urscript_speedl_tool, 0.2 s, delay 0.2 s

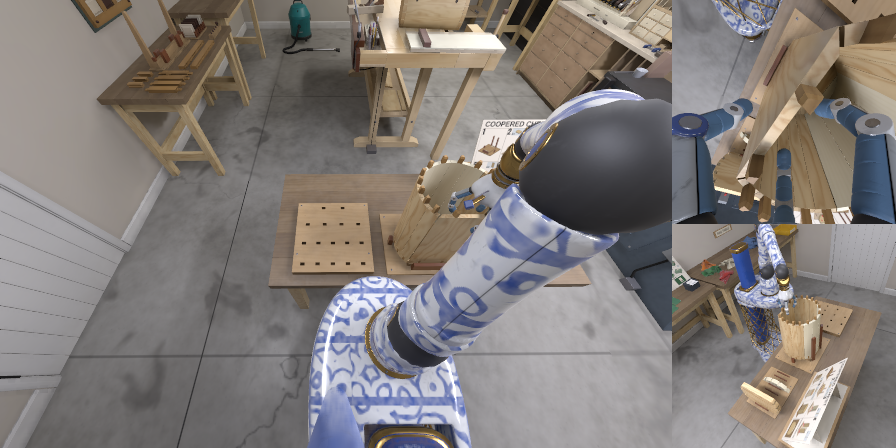R 379 526 358, -1 100 3, -2 -3 100, 73, tips 0 -46 146, 38 22 146, -38 22 146. Base. Head 0 58. Camera 861, 0 85 53, 100 0 0

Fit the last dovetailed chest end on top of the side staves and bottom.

speedl(in_tool([0.002, 0.006, -0.153, 0.00, 0.00, 0.00]), a=5)
rq_move(122)
set_thumb([0.000, 0.000, 0.000])
set_index([0.000, 0.000, 0.000])
set_middle([0.000, 0.000, 0.000])
set_base([0.000, 0.000, 0.00])
set_head([0.00, 0.00])
